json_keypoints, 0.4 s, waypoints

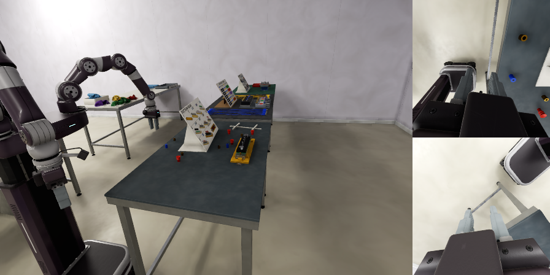R 446 -291 181, -1 0 -100, -81 59 0, 34. L 305 561 121, 0 0 -100, 98 -17 0, 34. Base. Camera 1035 -696 569, -26 89 -36, 97 25 -7
{"right": {"points": [446.4, -290.6, 300.7, 467.8, -306.5, 180.6, 423.8, -274.6, 180.8]}, "left": {"points": [304.8, 560.7, 241.0, 331.1, 556.2, 120.9, 278.0, 565.6, 121.0]}, "base": [0.0, 0.0, 0.000]}

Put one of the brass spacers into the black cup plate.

{"right": {"points": [445.5, -292.0, 300.8, 466.9, -307.7, 180.7, 422.9, -275.8, 181.0]}, "left": {"points": [303.7, 559.6, 241.5, 330.2, 555.3, 121.5, 277.2, 564.7, 121.6]}, "base": [6.3, 14.8, -0.036]}
